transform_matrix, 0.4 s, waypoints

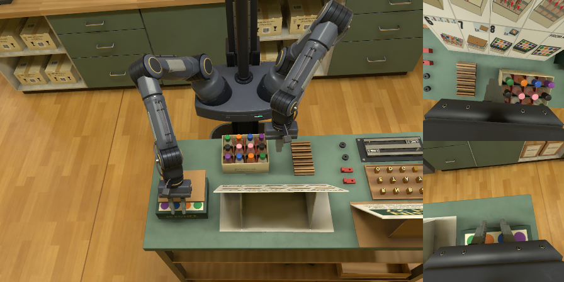R 657 -255 111, 47 0 -88, 0 -100 0, 30. L 444 119 174, 14 -2 -99, 1 -100 2, 0. Base. Camera 1120 -7 1255, -55 -10 -83, -2 99 -10
right matrix: 0.881 -0.002 0.472 0.657 -0.002 -1.000 -0.001 -0.255 0.472 0.000 -0.881 0.111; gripper: 0.030
left matrix: 0.990 0.007 0.144 0.444 0.010 -1.000 -0.020 0.119 0.144 0.021 -0.989 0.174; gripper: 0.000
base: 0.000 0.000 0.000

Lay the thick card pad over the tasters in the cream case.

right matrix: 0.882 -0.002 0.471 0.657 -0.003 -1.000 0.000 -0.255 0.471 -0.002 -0.882 0.111; gripper: 0.000
left matrix: 0.989 0.007 0.145 0.445 0.010 -1.000 -0.021 0.119 0.145 0.022 -0.989 0.174
